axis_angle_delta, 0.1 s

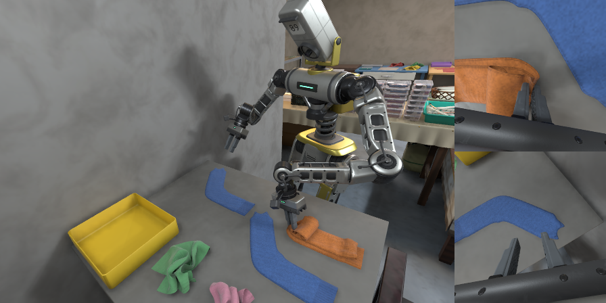R 423 -176 144, 57 5 -82, 9 -100 0, 36. L 418 283 20, -4 24 -97, 17 -96 -24, 6. Base. Camera 850 722 637, -37 -81 -45, -89 46 -8

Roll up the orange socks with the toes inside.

right position: 0.0 0.0 0.0
left position: 0.0 0.0 -0.1; rotation: 0.53 -0.69 -0.50 0.1; gripper: 0.7
base: 0.0 0.0 0.0
